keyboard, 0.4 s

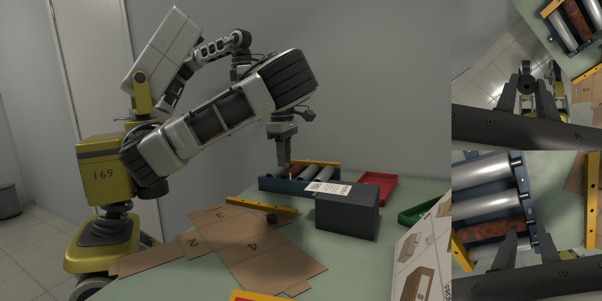R 154 203 715, 0 100 0, -58 -1 -82, 30. L 65 31 898, 0 100 0, 3 0 -100, 26. Base. Camera 301, -2 21 98, 100 9 0

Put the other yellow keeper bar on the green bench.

R> d61 w64 L> x4
